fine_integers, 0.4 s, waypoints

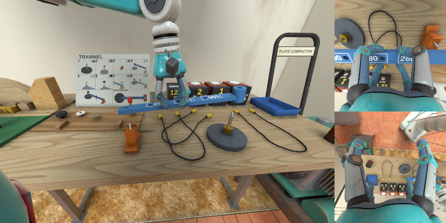R 422 -268 415, 0 0 -100, 0 100 0, 126, tips 0 -73 123, 72 0 123, 0 72 123, -72 0 123. L 400 217 148, 8 -9 -99, -99 7 -9, 42, tips 0 27 122, 27 0 122, 0 -28 122, -28 0 122. Base. Head 36 28. Camera 150 54 276, 71 52 -47, 59 -81 0
42188,-26835,41518,4,-31399,-24,12610,0,-7256,12321,7238,0,12328,0,7238,12328,-7238,0,12328,39983,21664,14845,-21269,23015,-1868,4165,0,2682,12174,2705,0,12233,0,-2823,12201,-2788,0,12248,0,0,0,6270,4885

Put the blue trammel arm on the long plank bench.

42166,-26836,41515,9,-31406,-14,12610,0,-7253,12323,7235,0,12329,0,7235,12329,-7235,0,12329,39885,21595,12444,-21290,23014,-2405,2710,0,217,10874,-918,0,10008,0,673,10194,930,0,10016,-3,2,-2,6267,4885
